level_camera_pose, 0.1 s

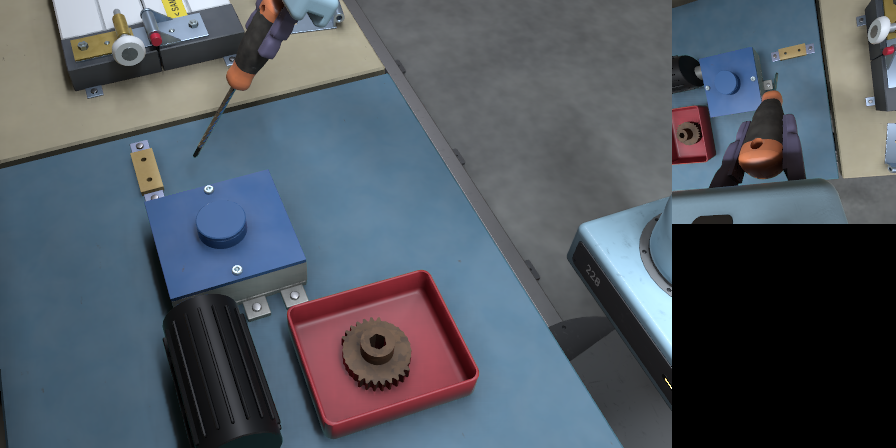R -81 495 663, -51 83 -20, -37 0 93, 33. Camera 698, 0 78 62, 100 0 0
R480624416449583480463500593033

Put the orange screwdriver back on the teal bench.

R484630420437574477466499594023
